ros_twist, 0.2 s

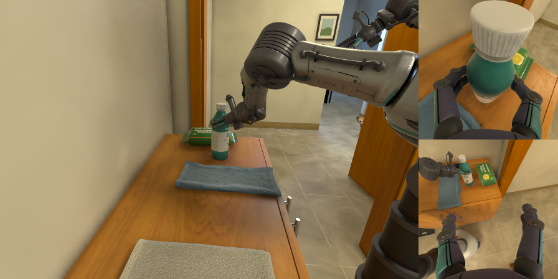R 314 -167 350, 64 37 -67, 58 -81 11, 83, tips 0 -50 96, 8 49 97, -8 49 97. L 521 117 126, 84 -11 -53, -13 -99 -1, 51, tips 0 33 97, 8 -29 97, -8 -29 97. Camera -5 615 371, 70 -60 -38, -64 -77 1

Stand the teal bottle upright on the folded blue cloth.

right_twist: {linear: {x: 0.000, y: 0.000, z: 0.000}, angular: {x: 0.00, y: 0.00, z: 0.00}}
right_gripper: {position: 0.083}
right_thumb: {thumb_x: 0.000, thumb_y: 0.000, thumb_z: 0.000}
right_index: {index_x: 0.000, index_y: 0.000, index_z: 0.000}
right_middle: {middle_x: 0.000, middle_y: 0.000, middle_z: 0.000}
left_twist: {linear: {x: -0.007, y: 0.006, z: 0.066}, angular: {x: 0.00, y: 0.00, z: 0.00}}
left_gripper: {position: 0.035}
left_thumb: {thumb_x: 0.000, thumb_y: -0.005, thumb_z: -0.001}
left_index: {index_x: 0.000, index_y: 0.000, index_z: 0.000}
left_middle: {middle_x: 0.000, middle_y: -0.005, middle_z: 0.003}
